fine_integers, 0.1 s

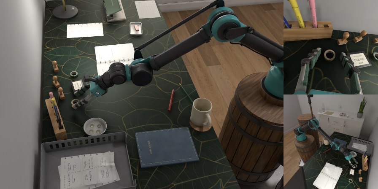R 781 787 30, 49 59 -65, 77 -64 0, 68. Camera -154 1241 1109, 51 -47 -72, -66 -75 3
78144,78737,3045,-23208,-10880,-10767,6827

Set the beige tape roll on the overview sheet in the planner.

78255,78836,2444,-23206,-10880,-10764,6826
